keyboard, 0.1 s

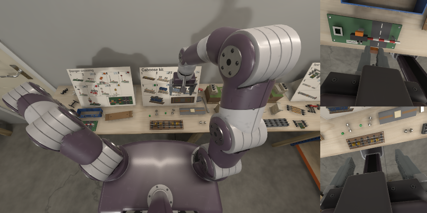R 109 531 391, 0 100 0, 100 0 0, 94. L -536 766 310, 1 100 1, 100 -1 -3, 17. Base. Head 0 60. Camera 859, 0 87 50, 100 0 0

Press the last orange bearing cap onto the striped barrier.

L> a12 f3 s1 q1 x17
